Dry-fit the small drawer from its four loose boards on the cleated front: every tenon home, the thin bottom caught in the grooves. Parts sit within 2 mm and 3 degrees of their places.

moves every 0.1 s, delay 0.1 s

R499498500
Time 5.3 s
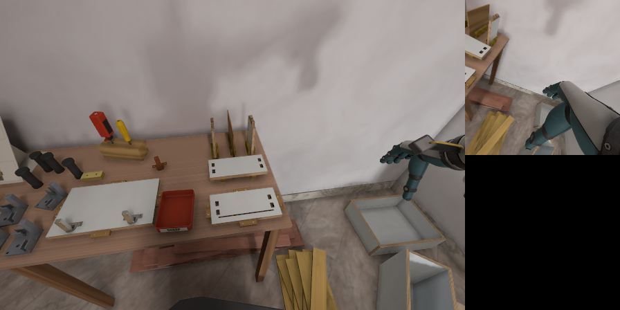C544 R601599334500600500513500599096t515488623i521606624m504606625r487607622l472604602e620525235 E508542

R499495500
R499488500e500492498
R498480500e499482498
R498474500e498476498
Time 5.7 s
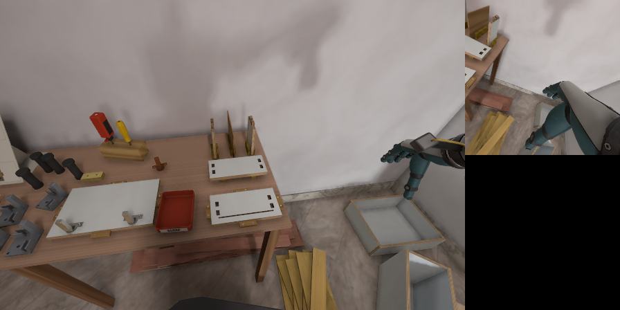C543 R602597335500600500513500599096t515488623i521606624m504606625r487607622l472604602e620524235 E508542

R498479499e500480499
R499481500e500481500
R499482500e500482500
R499484500e501484500
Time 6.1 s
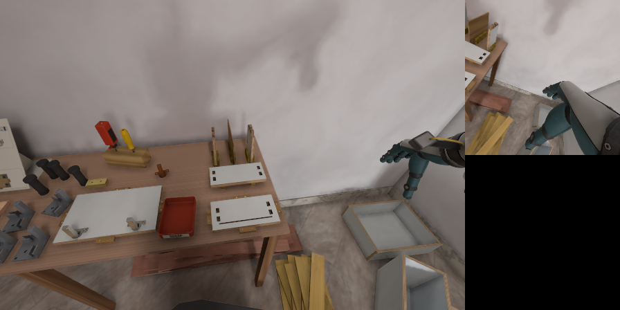C543 R602597336500600500513500599096t515488623i521606624m504606625r487607622l472604602e619523237 E508542

R498483500e501483500
R498485500e501483501
R498492500e502490502
R499498500
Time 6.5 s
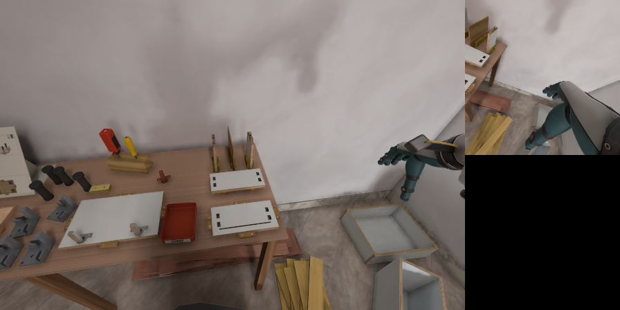C542 R602599338500600500513500599096t515488623i521606624m504606625r487607622l472604602e619522240 E508542

hold
hold
hold
hold
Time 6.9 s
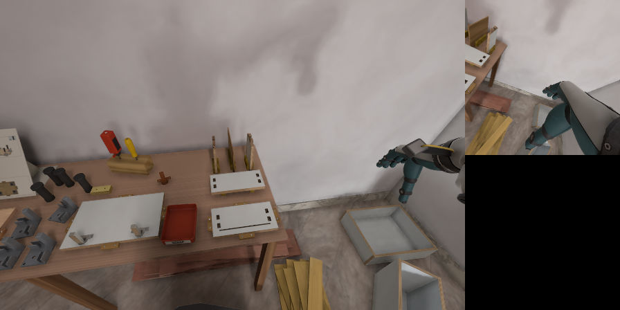C542 R602600337500600500513500599096t515488623i521606624m504606625r487607622l472604602e619523240 E508542

B500500505
B501501515
B501501526
B501502537
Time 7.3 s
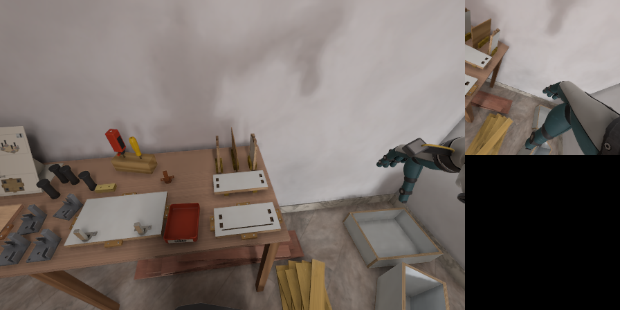C542 R602600338500600500513500599096t515488623i521606624m504606625r487607622l472604602e619523240 E508542

B502502548
B502503556
B502503563
B502504569
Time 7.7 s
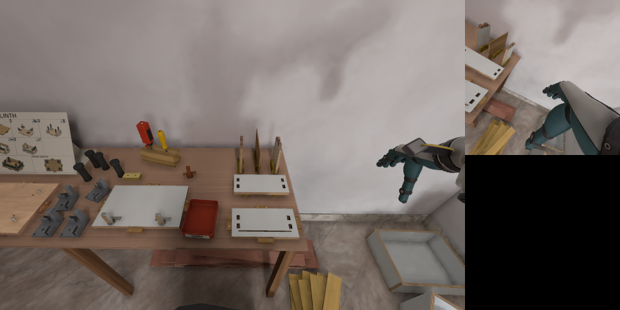C542 R602600338500600500513500599096t515488623i521606624m504606625r487607622l472604602e619522240 E508542

B503504574
B503504577
B503504578
B503504578
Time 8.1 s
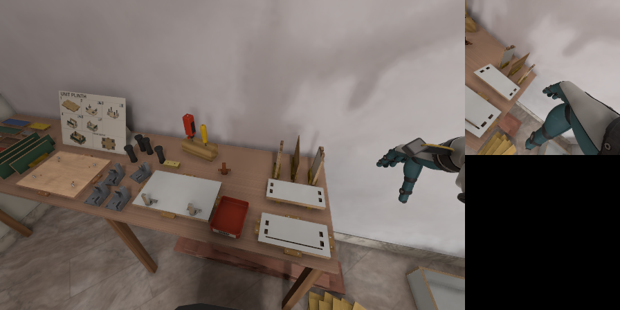C542 R602600337500600500513500599096t515488623i521606624m504606625r487607622l472604602e619522240 E508542

B502504575
B502503571
B502503566
B502503557
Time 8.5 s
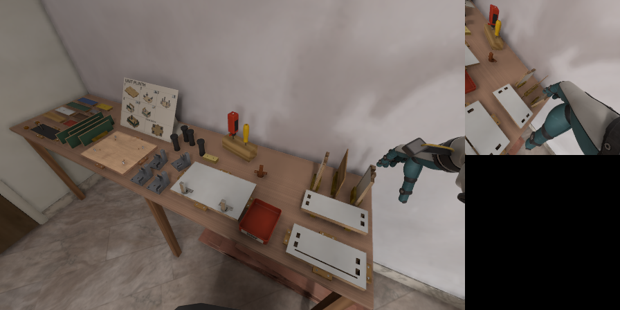C542 R602600337500600500513500599096t515488623i521606624m504606625r487607622l472604602e619522236 E508542

B502503550
B502502541
B501501530
B501501519
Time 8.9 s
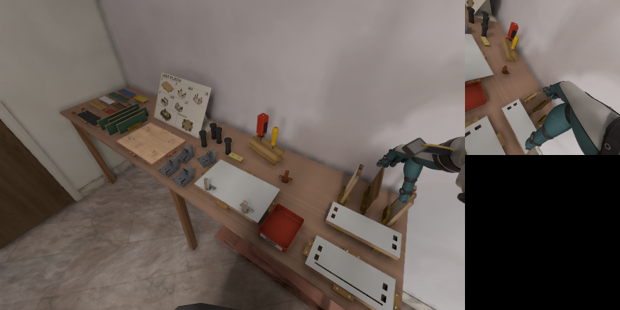C542 R602600337500600500513500599096t515488623i521606624m504606625r487607622l472604602e619522238 E508542

R499498499
hold
hold
hold
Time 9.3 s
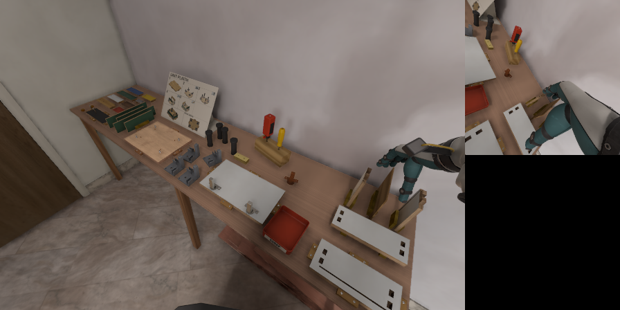C542 R602600338500600500513500599096t515488623i521606624m504606625r487607622l472604602e619522240 E508542

hold
hold
E492501
E471503
E439506
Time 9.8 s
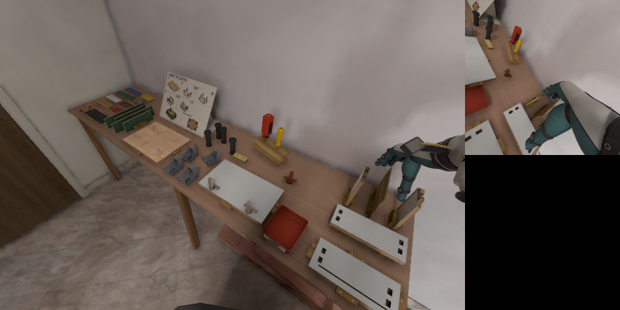C542 R600600339500600500512500599096t515488623i521606624m504606625r487607622l472604602e619522242 E507542

E405510
E379513
E365514
E365514
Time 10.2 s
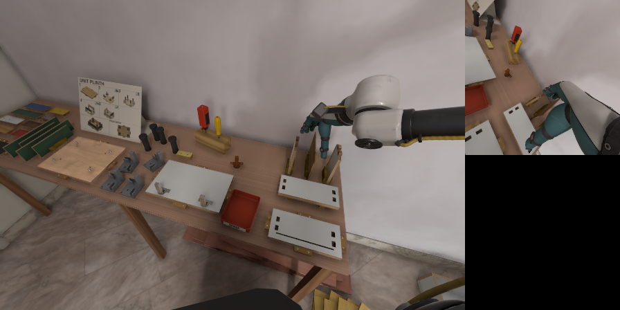C545 R539599374500600500464500593096t515488623i521606624m504606625r487607622l472604602e601521296 E479545

E378512
E406510
E441506
hold
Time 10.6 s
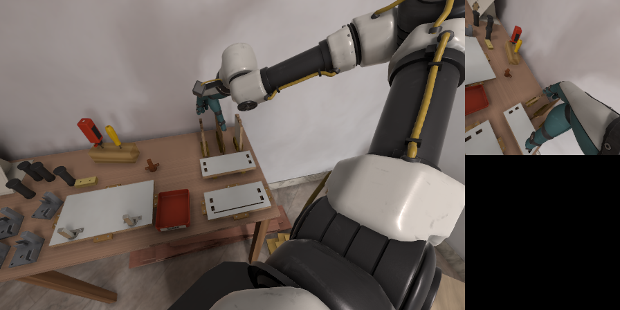C548 R473598378500600500427500568096t515488623i521606624m504606625r487607622l472604602e563521335 E453548

hold
hold
hold
hold
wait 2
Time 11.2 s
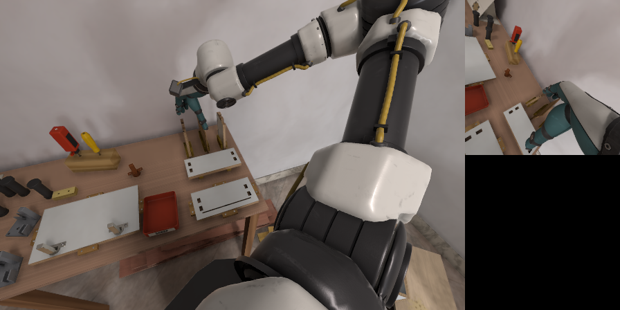C548 R468598377500600500424500565096t515488623i521606624m504606625r487607622l472604602e559521337 E451548

hold
R499498500
R499497502501500501500
R499496503502500502500
R500495505502501503500
R500494506503501504500
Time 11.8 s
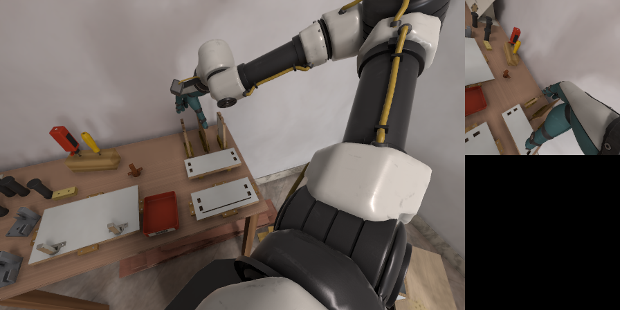C548 R468597379497600502425497566096t515488623i521606624m504606625r487607622l472604602e561523338 E451548

R500494507503501504500
R500494509504501504500
R500493510504501505500
R500492511504501506500
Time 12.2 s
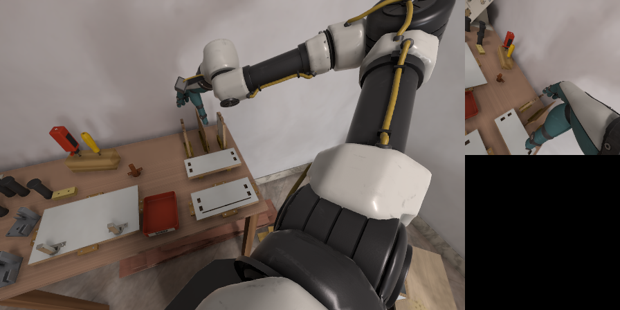C548 R468595383491599507426489566096t515488623i521606624m504606625r487607622l472604602e565530338 E451548

R500492512505502506500
R501492514506502507500
R501492514506503507500
R502492515506503508500
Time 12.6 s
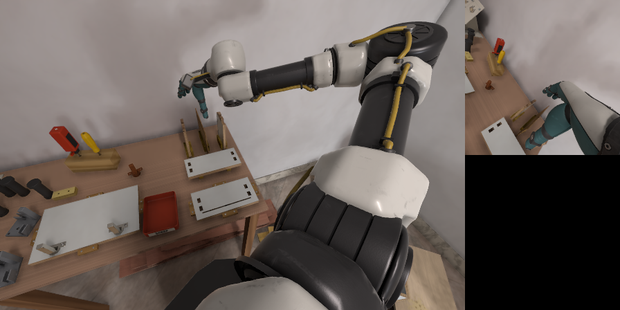C548 R468592389481597515430476567096t515488623i521606624m504606625r487607622l472604602e570541338 E451548

R502492515506504508500
R502493516506504508500
R502493516507505508500
R503494515507506509500
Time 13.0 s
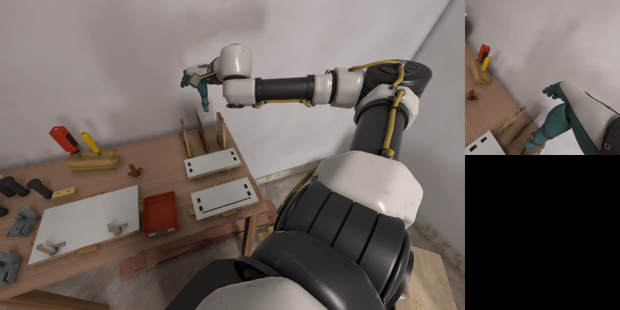C548 R469589397471592525438462569096t515488623i521606624m504606625r487607622l472604602e573556337 E451548

R503495515507506509500
R502497515506506509500
R501498514506507508500
R501499512506508508500
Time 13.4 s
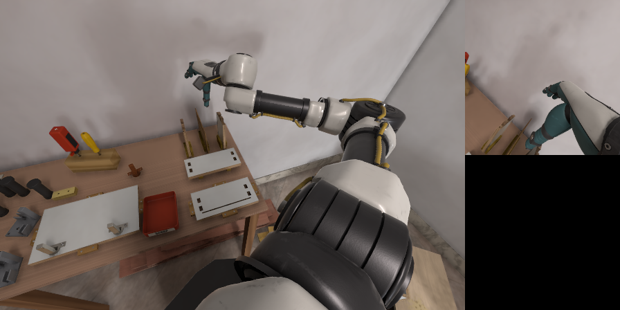C548 R470588404463586536450449570096t515488623i521606624m504606625r487607622l472604602e571577334 E451548

R499501511506509508500
R498502510505509508500
R497503508504509508500
R496504506504509508500
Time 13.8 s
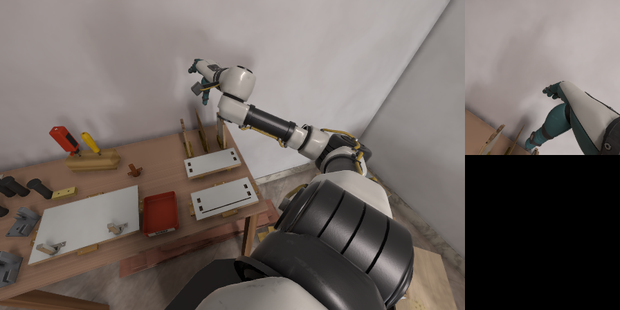C548 R470589409458578547466439571096t515488623i521606624m504606625r487607622l472604602e563596330 E451548

R494505505503509508500
R491506502503509507500
R488505500502509506500
R486506498501509506500
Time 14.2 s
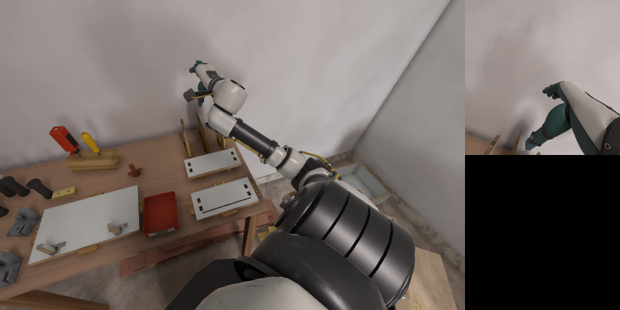C548 R467591411457572555482433573096t515488623i521606624m504606625r487607622l472604602e548612324 E451548

R485506496500509506500
R484507495499510506500
R483508494498511508500
R483511494495512510500
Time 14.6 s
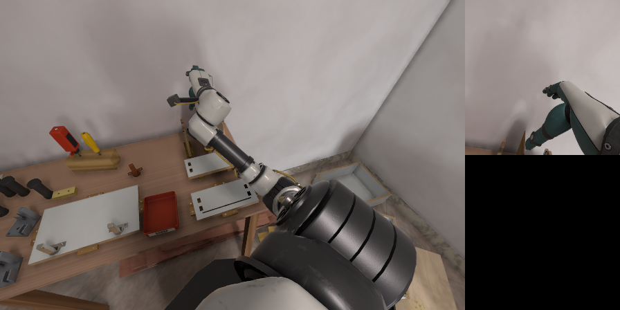C548 R461595410459568560500434575096t515488623i521606624m504606625r487607622l472604602e529623316 E451548

R484516494491515512500
R486521494488518515500
R489524495488520517500
R492523495490520517500
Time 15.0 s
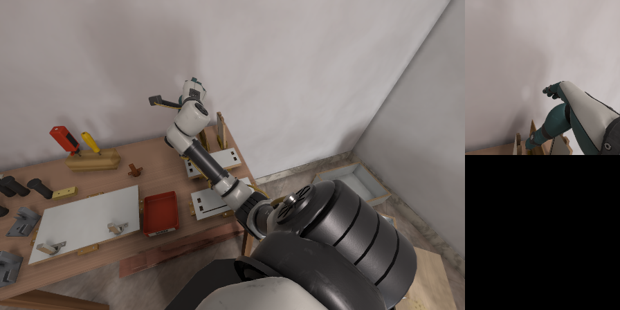C548 R455604408459569560532449580096t515488623i521606624m504606625r487607622l472604602e512627308 E451548

R495521495492519516500
R497519495493518515500
R498517495494517514500
R499514494496516513500
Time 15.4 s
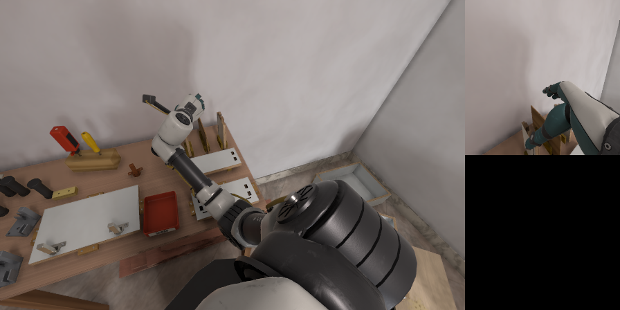C548 R453613406460566564562469572096t515488623i521606624m504606625r487607622l472604602e503627304 E451548

R500513493498516511500
R499512493499515510500
R499509493499513509500
R500507493500512509500
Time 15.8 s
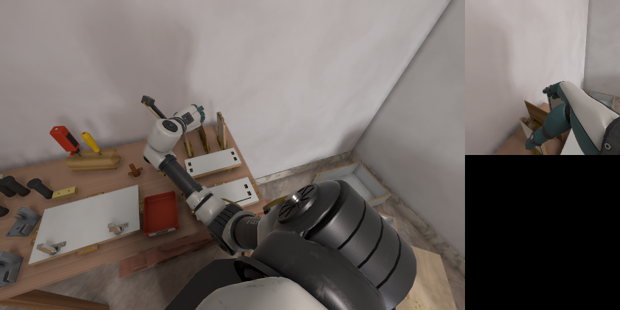C548 R453618404465562570580481557096t515488623i521606624m504606625r487607622l472604602e497626301 E451548

R500507493501511508500
R500506493501510507500
R500504493501509506500
R499503493502508505500
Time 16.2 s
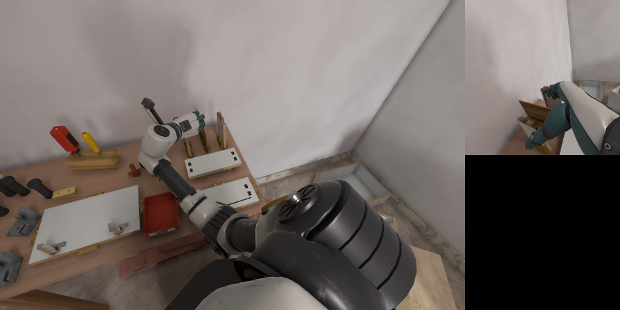C548 R454621402470558576590490543096t515488623i521606624m504606625r487607622l472604602e494626299 E451548

R499502494502506504500
R500501495501505503500
R500500496501504502500
R499499497501503502500
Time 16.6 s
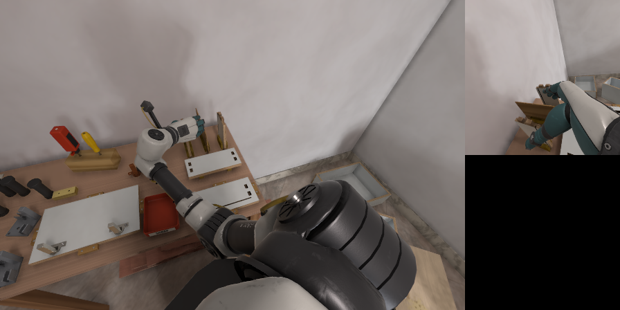C548 R454623401473555579593493536096t515488623i521606624m504606625r487607622l472604602e493626298 E451548

hold
R500498498
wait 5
R500497498
R500497497
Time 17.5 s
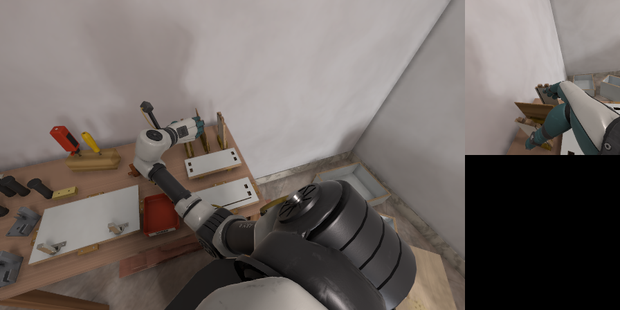C548 R453623400474554580594494535096t515488623i521606624m504606625r487607622l472604602e492625298 E451548

hold
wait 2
R500499500t500508501i500493501m500492500r500492500l500494503
R500500501t500512501i500488501m500488500r500488500l500491505
R499503503t500514501i500486501m500488500r500488500
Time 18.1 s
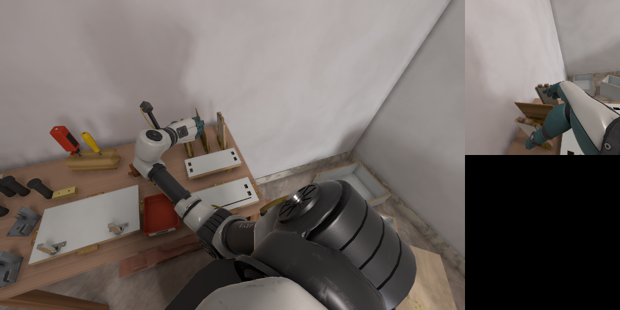C548 R453623400474554580594494535096t515490624i521603625m504604625r488604622l472603603e492625298 E451548

R498505505t500512500i500489500m500488500r500488500l501494503
R497507506t500512500i500489500m500488500r500488500l501491503
R497509507t500512500i500490500m500488500r500488500l500489502
R497510508t500512500i500489500m500488500r500488500l500487501
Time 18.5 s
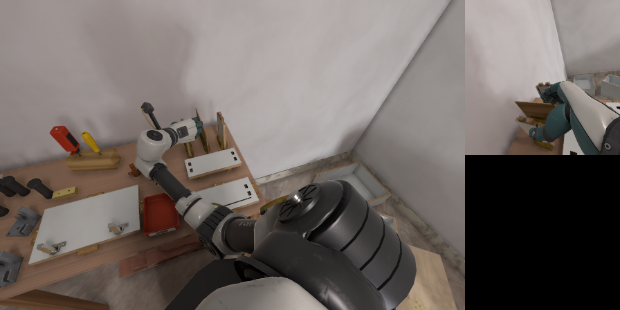C548 R452626403474554580594494535061t515509624i521584626m504585625r488585622l473589609e492624300 E451548

R497510508t500510500i500488500m500488500r500488500
R497510508t500509500i500488500m500488500r500488500l500491499
R497509508t500509500i500494500m500493500r500495500l500489500
R497509508t500503500i500494500m500495500r500495500l500496500
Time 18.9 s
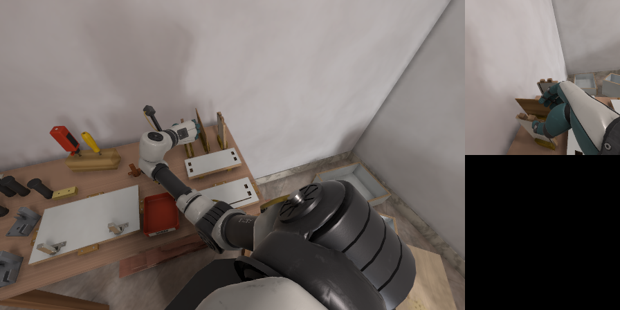C548 R451631407474554580594494534033t515522625i521570626m504570625r488570622l473575609e491623303 E451548

R497510508t500504500m500497500l500495500
R496510508t500502499i500497499m500499499r500497500
R497510508t500507498i500496498m500498499
R497509508t500502500i500499500m500499500
